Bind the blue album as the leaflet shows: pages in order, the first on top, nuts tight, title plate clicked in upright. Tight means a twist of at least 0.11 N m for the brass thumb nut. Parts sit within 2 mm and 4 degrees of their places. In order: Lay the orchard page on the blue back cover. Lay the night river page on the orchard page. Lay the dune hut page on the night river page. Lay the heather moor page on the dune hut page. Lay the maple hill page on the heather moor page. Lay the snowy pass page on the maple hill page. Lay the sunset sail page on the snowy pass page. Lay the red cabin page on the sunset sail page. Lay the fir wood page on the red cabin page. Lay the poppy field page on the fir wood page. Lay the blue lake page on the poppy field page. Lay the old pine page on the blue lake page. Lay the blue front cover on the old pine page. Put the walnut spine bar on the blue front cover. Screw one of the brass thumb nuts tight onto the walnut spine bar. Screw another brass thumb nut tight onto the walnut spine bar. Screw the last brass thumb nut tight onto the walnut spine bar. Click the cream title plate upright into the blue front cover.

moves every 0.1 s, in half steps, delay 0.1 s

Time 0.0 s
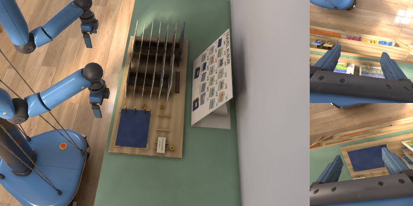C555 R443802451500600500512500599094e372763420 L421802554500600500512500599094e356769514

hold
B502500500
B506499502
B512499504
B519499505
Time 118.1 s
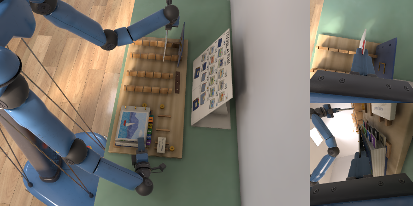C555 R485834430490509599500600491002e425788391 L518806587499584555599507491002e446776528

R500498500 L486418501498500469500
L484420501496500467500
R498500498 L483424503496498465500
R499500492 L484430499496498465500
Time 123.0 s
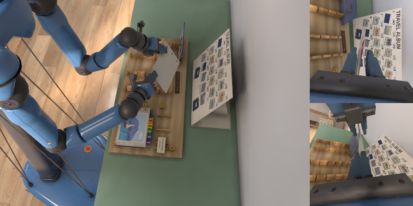C555 R501779480542515590580447472002e404795405 L510777511560571536580447472024e420791502

L496492509
R497498493 L497484518
R491498474 L495476528
R483498450 L493474535
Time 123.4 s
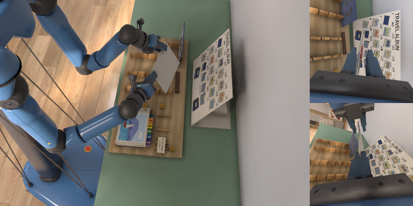C555 R501779480542515590580447472002e403795405 L510775513560571536580447472024e421791503

R473498426502500500500 L500480543
R466498408501500506500 L511494549
R462496395503500517500 L525514562
R465496390507500530500 L539532574
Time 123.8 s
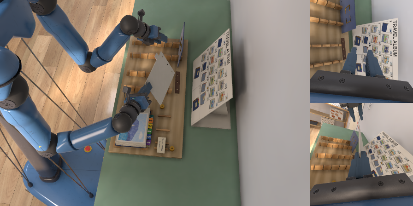C555 R494779461541516590582450471002e396796402 L511772524560571536580447472024e424790506

R472498395510498547500 L550544591502500502500
R482502407513498559500 L560552605503498507500
R496512432514498570500 L563558613505494517500
R508524455515496576500 L560560617507488530500
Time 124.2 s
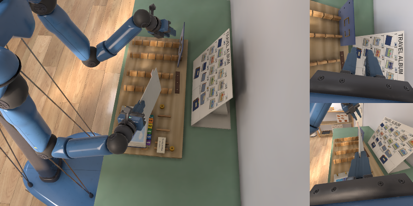C555 R489779439533523591594487469002e395796400 L523782545556574538583451472024e427789513

R516536470516496576500 L553556611509484538500
R518546481517498574500 L547552600511484541500
R513552486513498572500 L537542586509484540500
R506556489512498565500 L528532570510486536500
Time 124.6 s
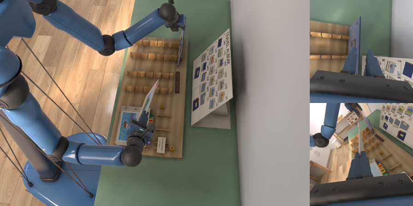C555 R491786434517526595588539473002e407794397 L533794567532583546595475479024e444779522

R502560490511498561500 L525526562510488534500
R496572491513498563500 L521524553508488532500
R491586492514498570500 L518518544507490528500
R485592495514498570500 L511512528505494517500
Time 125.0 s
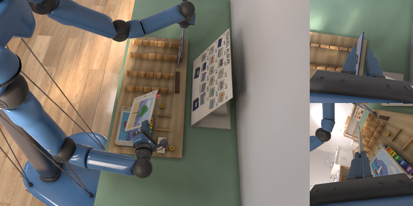C555 R492803431501520598553583482002e413793395 L539801583501584554599506489024e461763528

R476588498512498565500 L504502511503496507500
R472580499508498554500
R474568499507498542500
R482550499505500527500
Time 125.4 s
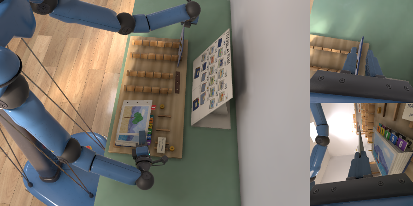C555 R487822431492510599509599491002e418791393 L540802585495583555599512492024e467754530

R490532500502500513500 L500500500
R496518501499500504500
R500508502500500502500
R500502500
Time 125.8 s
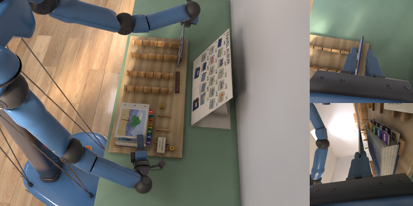C555 R485829431491507599499600493002e420790392 L540802585495583555599511492024e467754530

hold
hold
L500502500
L498510500
R502500498 L496520499
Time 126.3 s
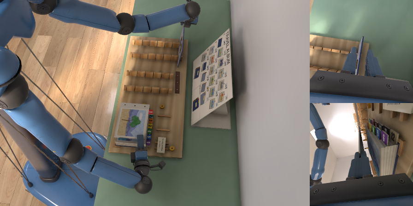C555 R485829431491507599499600492002e421790392 L540802585495583555599511492024e467754530

R502502498 L496534499
R500504498 L494544499
R500506500 L494546499
R500508500 L496540499
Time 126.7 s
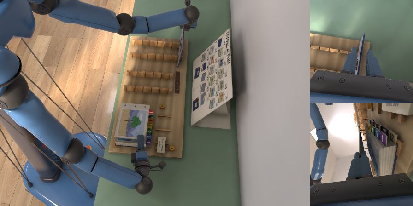C555 R485830430491507599499600493002e422790392 L540809585495583555599511492024e466755530

R500510500 L498524500
R500512500 L498510498500500500476
R500510500 L498502498
R498508500
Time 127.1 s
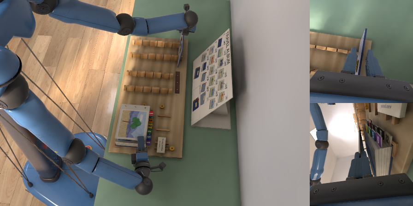C555 R485832430491507599499600493002e423789391 L539815585495583555599512492024e466755530

hold
R500500500
R500500500
hold
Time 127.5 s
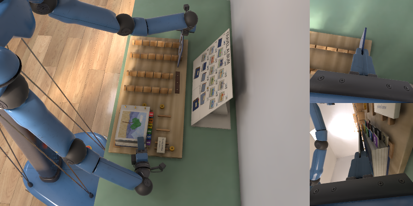C555 R485833430491507599499600492002e424789391 L539816585495583555599512492004e466755530

hold
L500488500
R500500500498500500500 L502474500
L502456500498500498500
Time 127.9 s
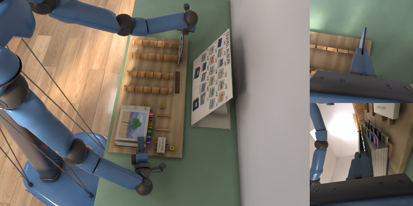C555 R485834430491508599499600492002e424789391 L539814585495583555599511492003e466756530

R498502502498500502512 L502438500499500494500
L496426499499500484500
L492418501498500475500
L486420501497500471500
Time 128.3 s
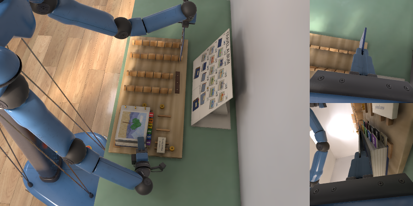C555 R485834430491509599499600491007e424789391 L539800585503584554600502491003e463760530

R500498498 L483422503496500465500
R499498494 L483426503497500463500
R498498487 L482432499496500465500
R496500477 L480442486498500469500
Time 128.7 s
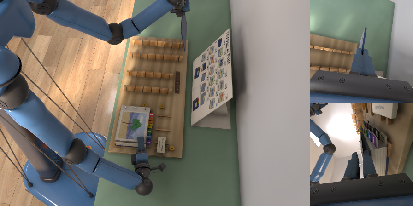C555 R485834430491509599499600491014e424789391 L536785585523582552597479491003e454769530

R496500465 L478452465497502473500
R497494461 L473470436498506479500
R498486467498500498510 L466486408499508486500
R500466488496500487500 L462498385498512489500
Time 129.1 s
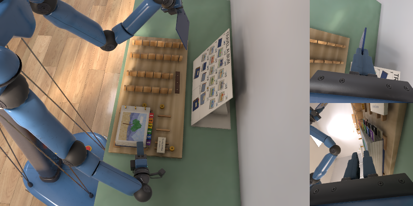C555 R485833422491509599499600490014e425788388 L530774575542576549590457489003e446777527

R500444510496500477500 L459504370497514493500
R503426529493500462500 L454506361499514496500
R507414542491500450500 L453508359499514496500
R507412550489502437500 L456508364497514493500
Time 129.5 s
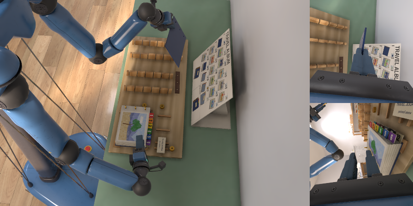C555 R485822424494515599517598486024e416791392 L522774549551574545586453481003e434786515

R510416557487502426500 L459508368497512493500
R513426563487502418500 L464506386499512496500
R514434568486502412500 L471504405498510498500
R516438568484502410500 L481504438498506498500
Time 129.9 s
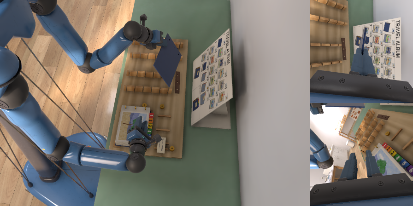C555 R488804436506526596564573477024e406794397 L513776521558571539581448473003e423791505

R516440568484502410500 L490504466498504500500
R516440568484502412500 L497502485
R514442566485502416500 L501500494
R512446559486502422500
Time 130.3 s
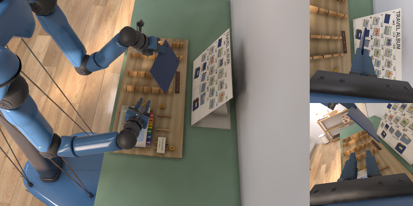C555 R491789453528526592595504470024e399795401 L510776511560571536580447471003e420792503

R511450551486502430500
R509458542490502441500
R506466534494502454500
R504478523495502471500
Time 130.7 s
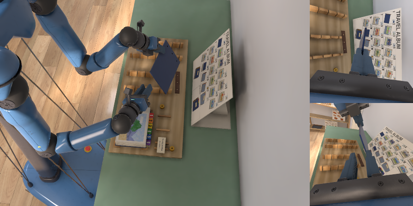C555 R493780463539519590587460470024e395796402 L510776511560572536580447471003e420791502

R502488513497500485500
hold
hold
hold
R504500509
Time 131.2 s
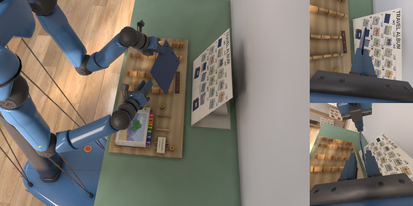C555 R494777466542515589580447471024e395796402 L510776511560572536580447471003e420791502

R510502522
R516504533
R521506542
R521504542
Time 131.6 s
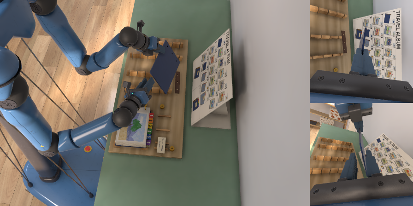C555 R496778471542515589580447471024e398795403 L510776511560572536580447471003e420791502

R517504538
R512502525
R506500511500500498476
R501500504
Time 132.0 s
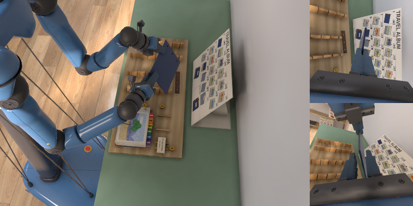C555 R500779479542515590580447471024e402795405 L510776511560572536580448471003e420791502

hold
hold
hold
hold
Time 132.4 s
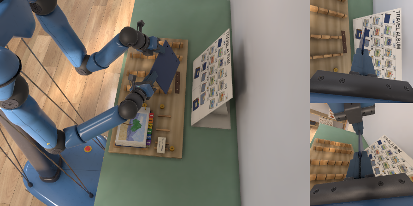C555 R500779479542514589580447471004e403795405 L510776511560572536580447471003e420791502

L500500502500500500521
hold
hold
hold
hold
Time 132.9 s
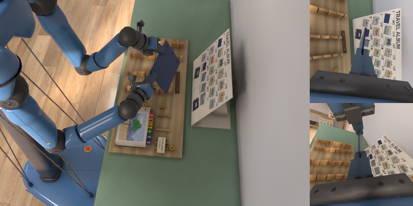C555 R500779480542515590580447471003e403795405 L510776511560571536580447471004e420792503

hold
L498498500
R500498498 L497492508
R497498493 L497484518
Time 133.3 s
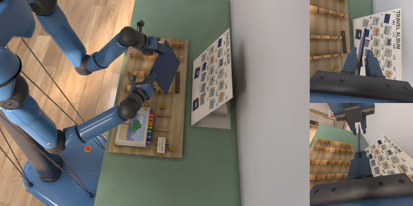C555 R500779479542515589580447471003e403795405 L510776511560571536580447471024e420792503

R490498476 L495476528
R482500452 L492470533
R473498426502500502500 L493476529
R466496406503500507500 L496486520500500502512
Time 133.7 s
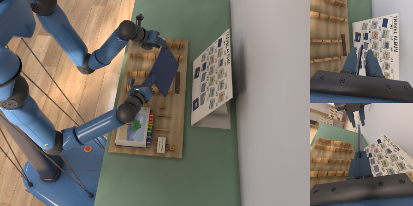C555 R499779475542515589580447471003e400795403 L509772516560571536580447471024e423791504

R462496395505500517500 L502500511497498504500
R465496392506500532500 L508518503495498505500
R472498395510498547500 L512534500492498509500
R482500407512498557500 L516544503492498513500
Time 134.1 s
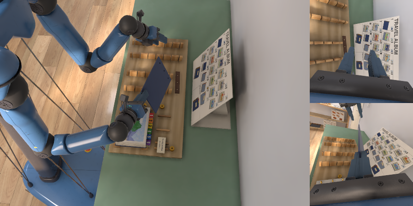C555 R491778451540518590586459470003e392796401 L509772520558574535581449473036e425790505

R496510432514498568500 L520550504489498516500
R508522455516498576500 L522556502487496518500
R516538470517498584500 L522562502487496518500
R518554481516498588500 L524566502486496520500
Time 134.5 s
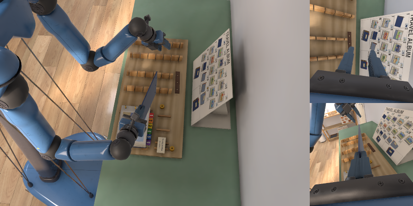C555 R489781435527526593595510470003e401795398 L513783520548583529588457479036e427789507

R515572486516500588500 L526570503486496522500
R508584487517500586500 L526572503484496521500
R498592489515500582500 L524570500484496521500
R487596492514498578500 L524568500486496522500
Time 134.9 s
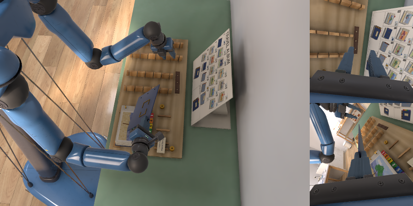C555 R492794432509526596572565476003e412793395 L519797521535591522593468485036e432787509

R481592494514498570500 L524568502486498520500
R476584498511500561500 L524566502486498520500
R474574499509500550500 L522560502487496518500
R478562500507500538500 L520554502489496516500
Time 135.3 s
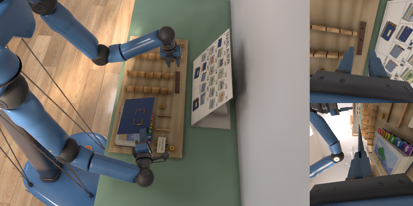C555 R488817430494515599519597487003e416792393 L525815521516598510598485491036e440783511

R486542499504500521500 L518548501489498516500
R494526501501500508500 L516542501491498515500
R498514500 L512542502494498509500
L508544501495500507500
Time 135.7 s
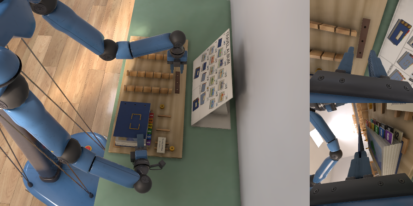C555 R485827430492510599500600490003e419791392 L529826522503600503600497494036e448777513

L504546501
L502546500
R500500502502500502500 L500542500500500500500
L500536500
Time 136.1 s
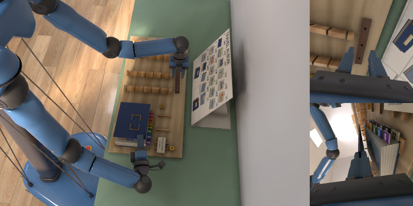C555 R485828430492510599500599490003e419791392 L530837522500600500600500494036e451775514

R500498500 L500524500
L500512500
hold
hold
